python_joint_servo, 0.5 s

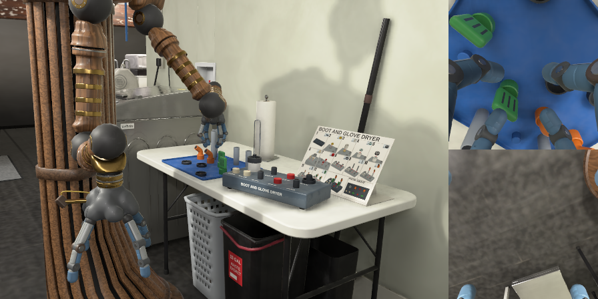R joints 5 -5 50 112 4 -109 -119, 301 -600 92, 0 0 -100, 42 91 0, 195, tips 0 -110 179, 109 0 179, 0 109 179, -109 0 179. L joints -16 41 107 118 -40 -101 -62, 290 603 145, 0 -1 -100, -74 -67 0, 66, tips 0 43 179, 43 0 179, 0 -43 179, -43 0 179. Torso joints 493. Base. Camera 720 -1440 547, -17 96 -20, 98 18 2
right.servo_j([0.090, -0.089, 0.879, 1.957, 0.076, -1.899, -2.079])
right.gripper.move(0.195)
right.move_thumb(0.000, -0.110, 0.179)
right.move_index(0.109, 0.000, 0.179)
right.move_middle(0.000, 0.109, 0.179)
right.move_ring(-0.109, 0.000, 0.179)
left.servo_j([-0.279, 0.723, 1.869, 2.056, -0.698, -1.756, -1.090])
left.gripper.move(0.066)
left.move_thumb(0.000, 0.043, 0.179)
left.move_index(0.043, 0.000, 0.179)
left.move_middle(0.000, -0.043, 0.179)
left.move_ring(-0.043, 0.000, 0.179)
torso.move(0.493)
base.move(0.000, 0.000, 0.000)

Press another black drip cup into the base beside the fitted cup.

right.servo_j([0.089, -0.089, 0.879, 1.956, 0.075, -1.898, -2.078])
left.servo_j([-0.111, 0.614, 1.863, 1.923, -0.589, -1.695, -1.164])
left.move_index(0.042, 0.000, 0.178)
left.move_middle(0.000, -0.043, 0.178)
left.move_ring(-0.043, 0.000, 0.178)
